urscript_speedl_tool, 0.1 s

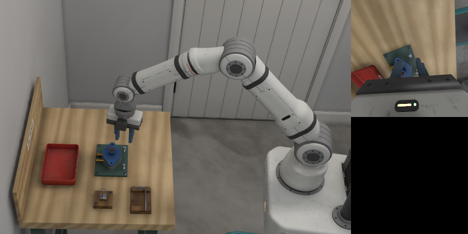R -53 1347 1252, 1 100 0, 98 0 -22, 35. Camera 1427, 6 70 71, 100 -9 0

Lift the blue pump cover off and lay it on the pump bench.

speedl(in_tool([-0.068, -0.023, -0.026, 0.01, -0.01, 1.65]), a=5)
rq_move(167)
